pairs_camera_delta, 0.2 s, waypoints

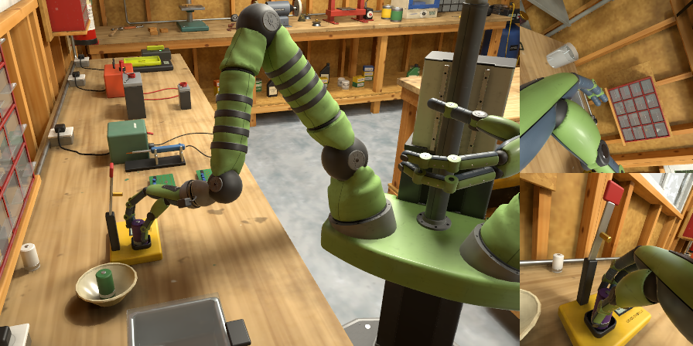R -285 135 1087, -55 77 32, -73 -63 27, 32, tips 15 19 147, 24 65 144, 6 66 144. L 221 -57 616, -88 -26 39, 46 -62 63, 118, tips 15 27 141, 23 -110 144, 6 -110 144. Camera 680, -1 -89 -45

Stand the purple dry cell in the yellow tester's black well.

R: position x=+0 y=+1 z=+1 rotation rx=+0.0 ry=+0.1 rz=-0.2 thumb thumb_x=+0 thumb_y=-1 thumb_z=+0 index index_x=+0 index_y=+1 index_z=+0 middle middle_x=+0 middle_y=+0 middle_z=+0 | L: position x=+0 y=+0 z=+0 rotation rx=-0.1 ry=+0.0 rz=+0.1
